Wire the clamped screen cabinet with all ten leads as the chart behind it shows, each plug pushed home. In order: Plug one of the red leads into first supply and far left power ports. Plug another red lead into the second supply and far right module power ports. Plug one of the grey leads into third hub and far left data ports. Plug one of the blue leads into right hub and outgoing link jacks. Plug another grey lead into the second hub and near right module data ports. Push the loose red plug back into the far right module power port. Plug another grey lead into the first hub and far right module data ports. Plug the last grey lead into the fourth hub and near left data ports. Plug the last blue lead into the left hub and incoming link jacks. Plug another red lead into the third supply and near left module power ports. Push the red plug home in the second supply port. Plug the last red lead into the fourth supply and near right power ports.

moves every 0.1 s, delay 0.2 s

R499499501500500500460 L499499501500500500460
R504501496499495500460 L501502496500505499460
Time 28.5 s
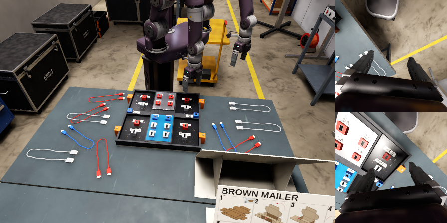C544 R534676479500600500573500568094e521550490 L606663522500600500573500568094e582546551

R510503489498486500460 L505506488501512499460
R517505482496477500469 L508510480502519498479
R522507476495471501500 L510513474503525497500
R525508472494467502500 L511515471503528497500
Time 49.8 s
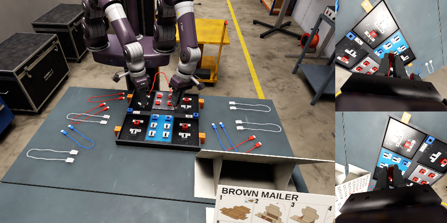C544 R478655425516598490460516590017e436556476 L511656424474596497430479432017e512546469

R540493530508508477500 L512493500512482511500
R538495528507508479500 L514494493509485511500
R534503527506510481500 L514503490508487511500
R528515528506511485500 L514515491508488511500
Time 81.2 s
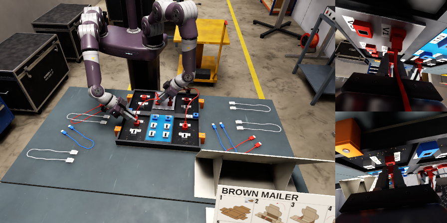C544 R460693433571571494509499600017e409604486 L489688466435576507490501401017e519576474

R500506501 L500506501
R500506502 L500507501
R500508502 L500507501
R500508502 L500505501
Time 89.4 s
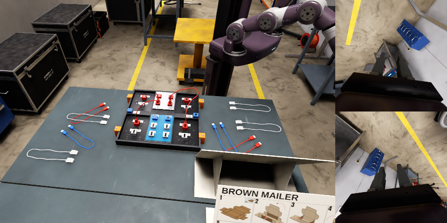C544 R714663441551584518430528566034e644571468 L762645504551584480583457535034e696546548

R469527481497512504500 L455538484506482511500
R465528481496513505500 L448537486507482512500
R462527483495514506500 L443536488507483513500
R461525485494513507500 L442532490507484513500
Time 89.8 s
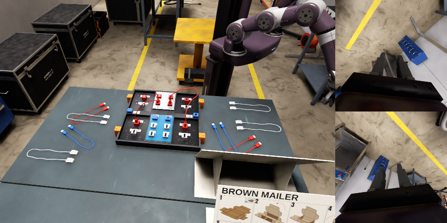C544 R702674433548587506441527576034e642572464 L744661498540592500579465551034e696552534

R461524485494512508500 L440530492507484513500
R460523486494512509500 L438528492507485513500
R459522488493513510500 L438526491506487514500
R457520490493512511500 L436524492505487515500
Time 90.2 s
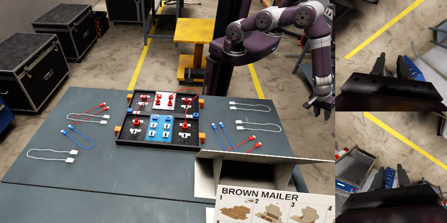C544 R686685426538592491452528583034e639573462 L719674494522596518570472566034e691561520

R456519491493512511500 L435522493505487515500
R455517492493512512500 L435520493504488515500
R454515494493511513500 L435519493503488516500
R454514495493510513500 L435518493503488516500
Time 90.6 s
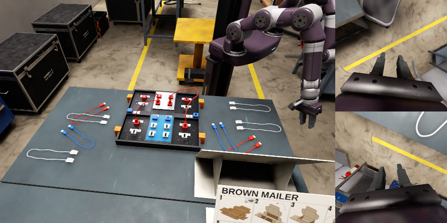C544 R668693421521595476463530588034e637575460 L692684491498596529561478576034e683569511

R453512496493510514500 L434516493503489516500
R452509498494511515500 L434515493502489516500
R451507499494510516500 L434514493501488516500
R449505502495510518500 L434513493500488516500
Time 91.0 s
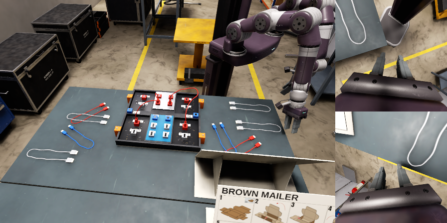C544 R649698419498594466470532590034e637577457 L663692488474591532552485584034e675578504

R448502503496510519500 L434512493500488515500
R447499505497510520500 L434511493500488515500
R447496507497510521500 L434510494500487515500
R446493511499510522500 L434509494499487514500
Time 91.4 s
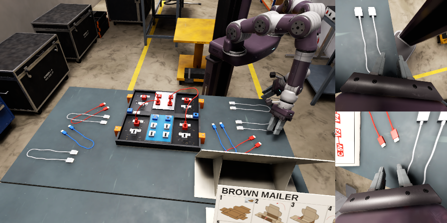C544 R627699419469588463475530592034e636581455 L635698485451583527539493592034e665587501

R448491515500510522500 L437508493498487513500
R459491514501508518500 L452505494498489510500
R473492511501506513500 L469502496498492508500
R487495506501503507500 L486500498
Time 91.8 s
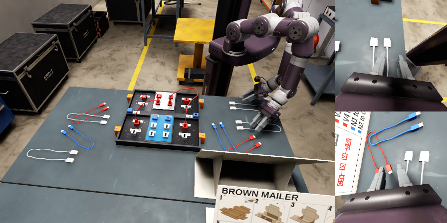C544 R606697423441575469479523595034e634585452 L609702482434573517523498597034e653595501

R497498503500501503500
R500499501
hold
L500499501
